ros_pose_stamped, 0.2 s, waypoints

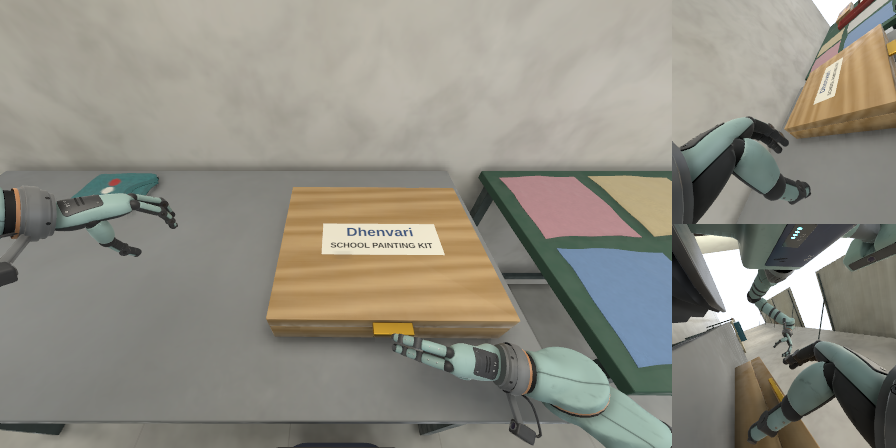R 313 -126 75, 42 70 -58, -8 67 74, 81, tips 12 -10 103, 18 86 105, 3 89 106. L 447 298 202, 19 -17 -97, -72 65 -26, 53, tips 13 -6 104, 18 -72 105, 3 -72 105. Base. Head 0 35. Camera 181 0 508, 69 0 -72, 0 -100 0
right_pose: {position: {x: 0.3125, y: -0.1258, z: 0.0753}, orientation: {x: 0.051, y: 0.888, z: 0.404, w: 0.211}}
right_gripper: {position: 0.0806}
right_thumb: {thumb_x: 0.0125, thumb_y: -0.0105, thumb_z: 0.1032}
right_index: {index_x: 0.0175, index_y: 0.0858, index_z: 0.1053}
right_middle: {middle_x: 0.0033, middle_y: 0.0891, middle_z: 0.1056}
left_pose: {position: {x: 0.4467, y: 0.2983, z: 0.2017}, orientation: {x: -0.402, y: 0.906, z: -0.119, w: 0.054}}
left_gripper: {position: 0.0525}
left_thumb: {thumb_x: 0.0127, thumb_y: -0.0065, thumb_z: 0.1043}
left_index: {index_x: 0.0180, index_y: -0.0716, index_z: 0.1051}
left_middle: {middle_x: 0.0030, middle_y: -0.0716, middle_z: 0.1051}
base: {forward: 0.0000, left: 0.0000, turn_left: 0.000}
head: {pan: 0.001, tilt: 0.612}

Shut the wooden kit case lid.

right_pose: {position: {x: 0.3036, y: -0.1402, z: 0.0895}, orientation: {x: 0.051, y: 0.888, z: 0.406, w: 0.211}}
right_thumb: {thumb_x: 0.0125, thumb_y: -0.0110, thumb_z: 0.1038}
right_index: {index_x: 0.0175, index_y: 0.0887, index_z: 0.1040}
right_middle: {middle_x: 0.0033, middle_y: 0.0892, middle_z: 0.1055}
left_pose: {position: {x: 0.4468, y: 0.2982, z: 0.2017}, orientation: {x: -0.403, y: 0.906, z: -0.119, w: 0.053}}
left_gripper: {position: 0.0526}
left_thumb: {thumb_x: 0.0121, thumb_y: -0.0057, thumb_z: 0.1044}
left_index: {index_x: 0.0182, index_y: -0.0723, index_z: 0.1053}
left_middle: {middle_x: 0.0031, middle_y: -0.0714, middle_z: 0.1055}
base: {forward: 0.0000, left: -0.0001, turn_left: 0.000}
head: {pan: 0.003, tilt: 0.612}
